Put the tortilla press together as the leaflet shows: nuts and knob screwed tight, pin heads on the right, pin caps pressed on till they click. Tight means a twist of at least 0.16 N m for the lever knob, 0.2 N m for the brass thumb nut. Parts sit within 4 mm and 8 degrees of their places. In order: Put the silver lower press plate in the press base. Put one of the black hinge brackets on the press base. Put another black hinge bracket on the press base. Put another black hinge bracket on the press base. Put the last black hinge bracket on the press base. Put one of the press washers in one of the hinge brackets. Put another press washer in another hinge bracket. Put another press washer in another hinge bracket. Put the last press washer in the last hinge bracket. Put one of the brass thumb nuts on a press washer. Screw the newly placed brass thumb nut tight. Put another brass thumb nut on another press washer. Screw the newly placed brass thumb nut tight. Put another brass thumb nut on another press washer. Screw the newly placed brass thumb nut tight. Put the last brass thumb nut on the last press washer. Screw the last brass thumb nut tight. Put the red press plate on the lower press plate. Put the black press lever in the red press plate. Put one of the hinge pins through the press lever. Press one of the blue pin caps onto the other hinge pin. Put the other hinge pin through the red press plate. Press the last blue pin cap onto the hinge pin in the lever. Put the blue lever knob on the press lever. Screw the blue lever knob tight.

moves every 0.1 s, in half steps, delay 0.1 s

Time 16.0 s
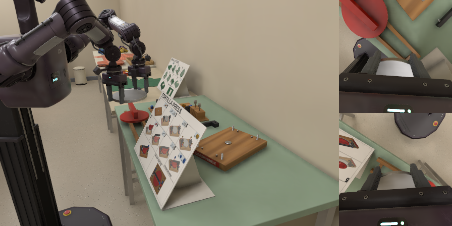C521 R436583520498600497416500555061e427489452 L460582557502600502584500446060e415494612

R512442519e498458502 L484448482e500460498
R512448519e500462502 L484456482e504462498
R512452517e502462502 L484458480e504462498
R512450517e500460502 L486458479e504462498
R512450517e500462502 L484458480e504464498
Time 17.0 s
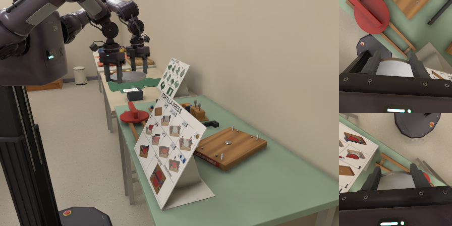C521 R435560521498600497416500555061e426466452 L460559557502600503584500446060e414471612

R512458517e502464504 L484464480e506464497
R510470517e504474504 L484476480e506474497
Re502490504
hold
R512488519
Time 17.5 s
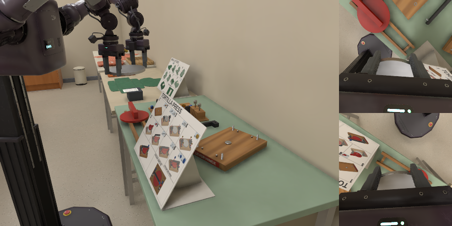C521 R435554520498600497416500555061e427460452 L460553557502600503584500446060e415466612

hold
hold
hold
R512488517 B504497503
B509492507
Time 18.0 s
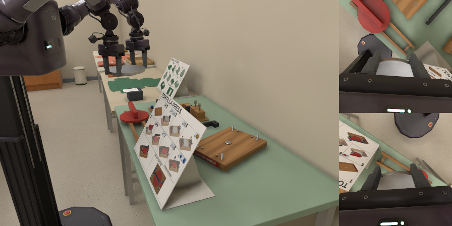C521 R435554521498600497416500555061e427460452 L460553558502600503584500446060e415466612

B516487511
B522483515
B528478520
B533474524
B537471527
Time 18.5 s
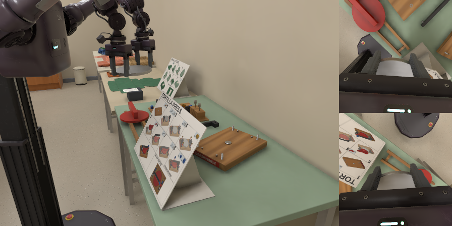C521 R448554515498600496413500549061e443460446 L470553554501600503588500452060e421466605

B541468529
B544465532
B547464534
B549463535
B550462535
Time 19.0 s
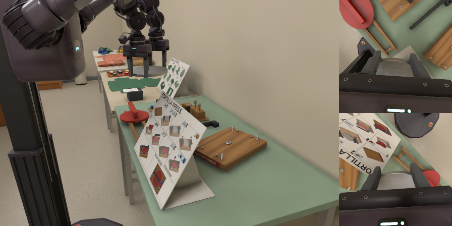C521 R470554507498600496407500538061e474460439 L487553548501600503593500464060e432466593

B550462535
B549463535
B547464534
B544465532
B541468529
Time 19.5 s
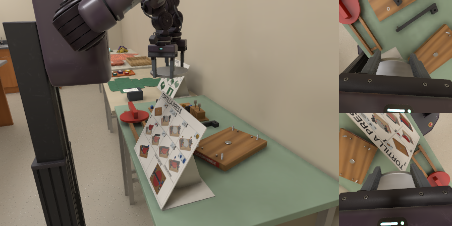C521 R493554503499600496404500527061e502460435 L505553545501600503597500475060e443466585

B537471527
B533474524
B527478520
B522483516
B516487512
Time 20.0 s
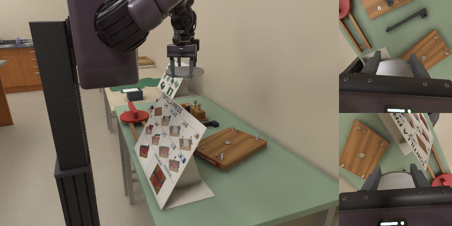C521 R512554501499600496401500517061e530460435 L520553544500600503599500485060e455466577

B510492507
hold
hold
hold
hold
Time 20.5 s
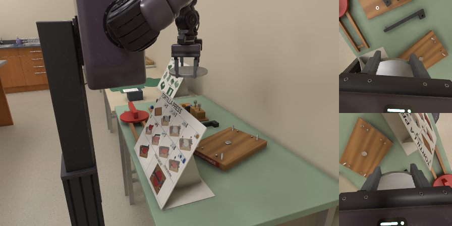C521 R513554501499600496401500516061e533460435 L520553545501600503599500486060e457466576

hold
hold
hold
hold
hold
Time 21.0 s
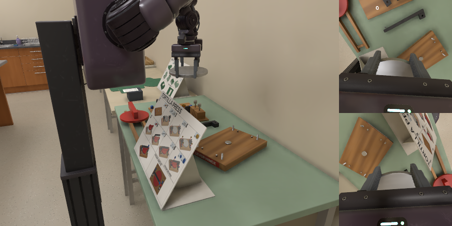C521 R514554501499600496401500516061e534460435 L521553545500600503599500486060e457466576

hold
hold
hold
R511498516 L501506471
R520510511 L509518465
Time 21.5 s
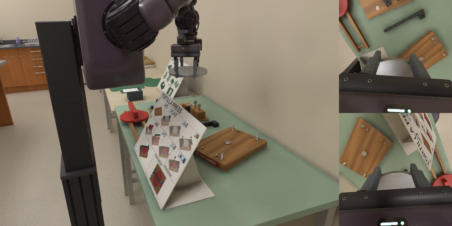C521 R514555501499600496401500516061e534461435 L521554544500600503599500486060e458466576

R533528502509496499500 L518534459493500502500
R547542497509492499500 L526548454493496502500
R557552493509488499500 L529558449494492500500
R562556491509484497500 L532562447494488500500
R562558491511482497500e518524483 L530564447492486499500
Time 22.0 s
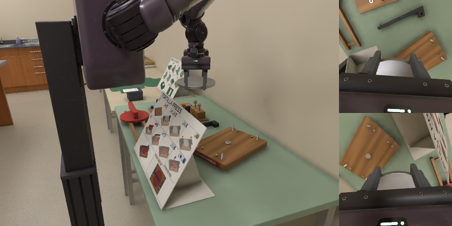C521 R527569494500600496400500506061e539467431 L530568539500600503600501495060e471471572

R562560491511482499500 L531564445492486499500
R562560491509482499500 L533564445494486498500
R562560491509482499500 L533566444494486498500e557538468
R560560490509482499500 L536564442492486498500e557540462
R559560492508482501500 L536564442492486498500
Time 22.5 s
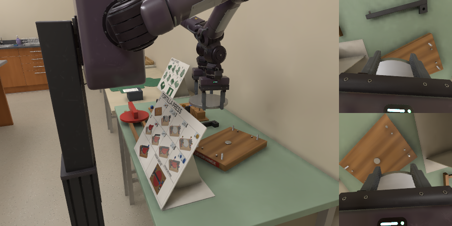C521 R542586488500600496400500490061e543473428 L538586532499600503599501512060e483479567

R559560492508482501500e519554487 L536564442492486498500
R558560492508482501500e523574482 L538564441492486498500
R557560493508482501500e520576479 L538562441492486498500
R555562493508482501500e512568489 L538562441495486496500
R543560497506486500500e507562498 L533560445495490496500
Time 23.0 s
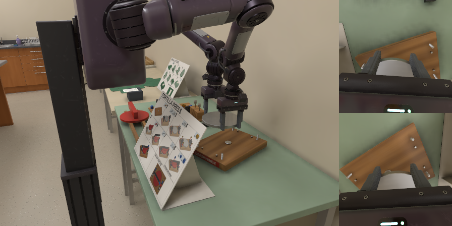C521 R561607480500600497404499471061e549492423 L549607523498600503595501530060e498495554

R531554502506490500500e504562501 L528554452493494496500
R513540511e501550504 L516542463
R501524517 L509524471493502496500
R493508521 L504508476
hold
